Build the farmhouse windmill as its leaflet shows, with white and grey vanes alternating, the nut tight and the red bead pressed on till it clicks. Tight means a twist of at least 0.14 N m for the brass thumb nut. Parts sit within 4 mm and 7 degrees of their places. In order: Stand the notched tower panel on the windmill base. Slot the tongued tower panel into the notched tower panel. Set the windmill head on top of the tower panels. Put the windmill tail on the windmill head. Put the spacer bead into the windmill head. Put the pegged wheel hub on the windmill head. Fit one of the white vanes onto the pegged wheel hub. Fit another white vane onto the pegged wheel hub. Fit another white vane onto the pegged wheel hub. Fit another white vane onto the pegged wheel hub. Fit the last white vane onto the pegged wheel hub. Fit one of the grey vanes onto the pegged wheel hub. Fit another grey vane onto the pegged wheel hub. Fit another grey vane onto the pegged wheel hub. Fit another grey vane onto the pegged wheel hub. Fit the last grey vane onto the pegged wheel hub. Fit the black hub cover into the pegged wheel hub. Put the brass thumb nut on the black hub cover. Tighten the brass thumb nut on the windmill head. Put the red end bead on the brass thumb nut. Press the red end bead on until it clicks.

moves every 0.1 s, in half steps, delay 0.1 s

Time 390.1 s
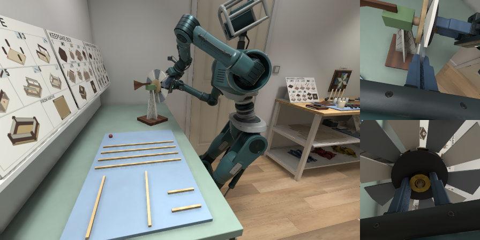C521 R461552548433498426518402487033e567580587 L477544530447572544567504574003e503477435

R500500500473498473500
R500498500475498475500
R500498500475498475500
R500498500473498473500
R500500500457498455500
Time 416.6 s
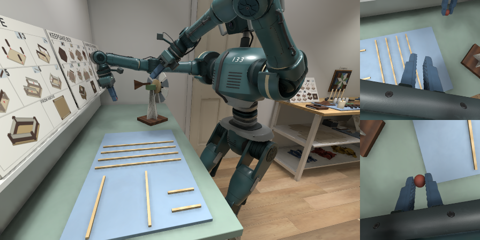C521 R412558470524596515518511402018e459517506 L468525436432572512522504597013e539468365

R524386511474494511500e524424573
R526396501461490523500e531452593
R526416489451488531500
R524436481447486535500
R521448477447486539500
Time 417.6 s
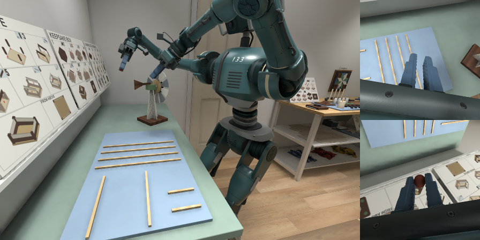C521 R424521465480581444547458422018e477509549 L468525436432572512522504597013e539468365

R506488492484496514500
hold
hold
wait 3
R500504500
hold
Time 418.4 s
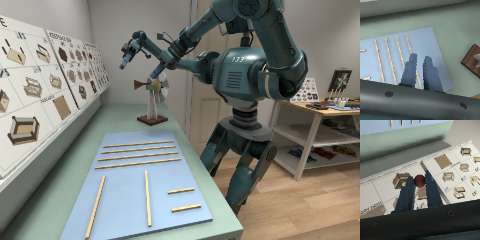C521 R426518463472569433555454430018e482511554 L468525436432572512522504597013e539468365

hold
hold
B500499497
B499495487
R498500502498500500500 B497489472
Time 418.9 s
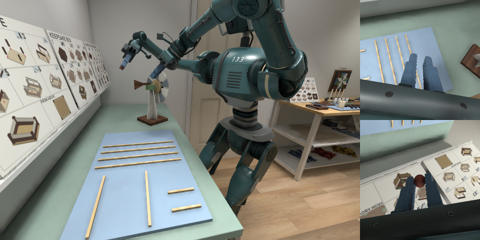C521 R426519464472569434554455429018e482511554 L468525437432572513523504597013e539468365

B494483458
B493479446
B492475436
B491473430
B490472427
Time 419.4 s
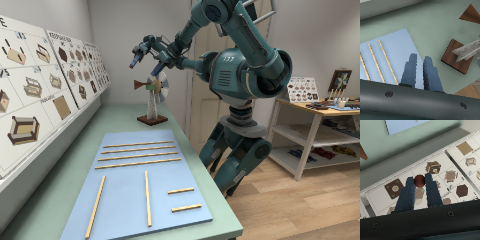C521 R428519502460569440540454421018e499511578 L465525468436572525540504591013e523468381

B490472427
B491473429
B492475436
B493479445
B494483456
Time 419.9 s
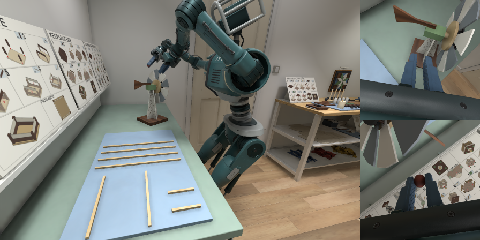C521 R442519550447569450521454414018e532511609 L469525507444573539561504579013e504468412

B496488469
B498494484
hold
hold
hold
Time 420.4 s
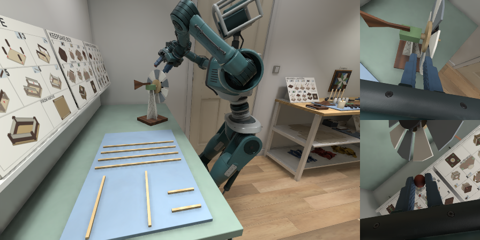C521 R451519568442569456512454412018e547511618 L474525523448573545568504573013e500468425

hold
R498500502500502502500 L500500502502500498487
R492502500502506512500 L494498500510498490500
R488506498503512526500 L488496498517498478500
R488514502505518542500 L484496498529496461500
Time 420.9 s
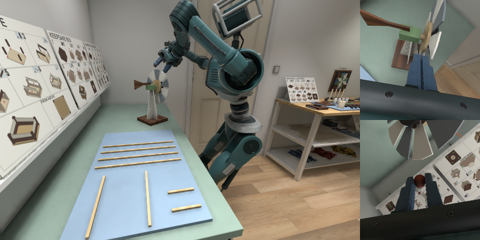C521 R450519567437566459512456411018e547511618 L473524523451573548567497574000e499469424

R498520506505520552500 L482492502539494453500
R520530503501514552500 L482492502539494455500
R538538501499506546500 L484492502535494459500
R550548497495498540500 L486492504535494459500
R564562486491484530500 L484492506539492457500
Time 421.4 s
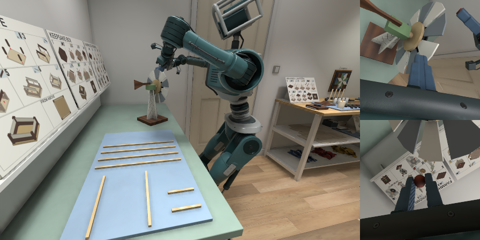C521 R454527568411532468519463409018e568514620 L469522523476568570553449568000e492484411

R567572480487474524500 L482494504539490455500
R552560483484474516500 L484494502533492463500
R534546485486476510500 L490496502525494473500
R526542485488476506500 L492498502521494477500
R526540487488476506500 L490498502519494477500
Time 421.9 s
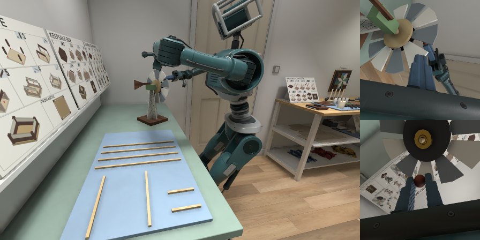C521 R468542564416512448543457421018e581510618 L466520524490550586526418550000e489500404

R522546489484470508500 L488498502527492469500
R516554490480462513500 L484498502537486459500e500556484
R502542482484468510500 L480502501543482451500
R483516470492484506500 L480504499543480449500
R473500469 L482508496543480451500
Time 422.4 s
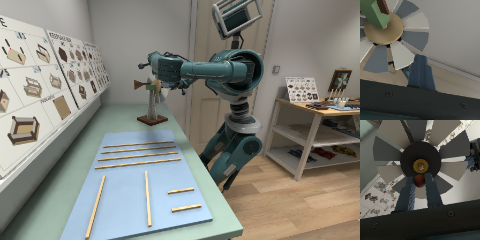C521 R472553560432497426565451442018e571513619 L461520525492524597489403523000e488514401

R477496475 L480512495543478451500
R486500486 L480520493541476449500
L482524488539474449500
L482532486537474449500
L482538484537472447500e510540498
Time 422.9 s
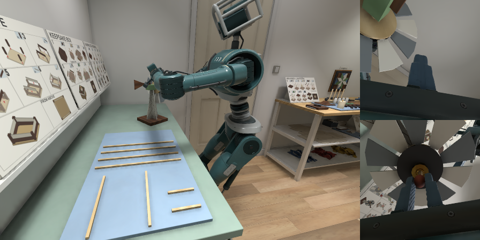C521 R468553556433497426566451442018e565516620 L456524523474493596446418480000e491528397

L483546480535472447500e512546500
L487554478531470447500e512546504
L491560476529468445500e514550506
L495568476527468445500e516554508
L499578474525468445500e518556510
